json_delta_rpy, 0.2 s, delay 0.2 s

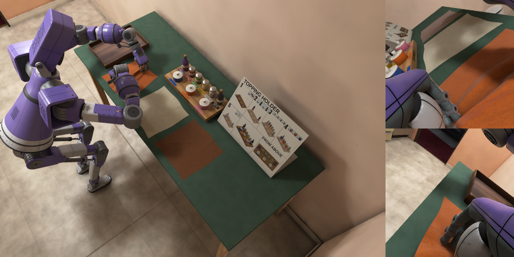R 416 -1 16, 1 1 -100, -1 100 1, 34, tips 15 12 124, 24 60 126, 6 62 125, -10 40 66. L 594 0 16, 0 -1 -100, 0 100 -1, 4, tips 15 -30 125, 24 -47 124, 7 -50 125, -10 -40 66. Base. Camera 93 -1194 1367, 31 42 -85, 80 -61 -1

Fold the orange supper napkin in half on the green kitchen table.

{"right": {"grip": 0.19, "thumb": {"thumb_x": -0.9, "thumb_y": -0.4, "thumb_z": 0.9}, "index": {"index_x": 0.9, "index_y": 2.4, "index_z": 1.2}, "middle": {"middle_x": 0.0, "middle_y": -2.0, "middle_z": 0.0}, "ring": {"ring_x": 0.0, "ring_y": -0.1, "ring_z": 1.2}}, "left": {"grip": 0.00, "thumb": {"thumb_x": 0.0, "thumb_y": -3.1, "thumb_z": 0.0}}}
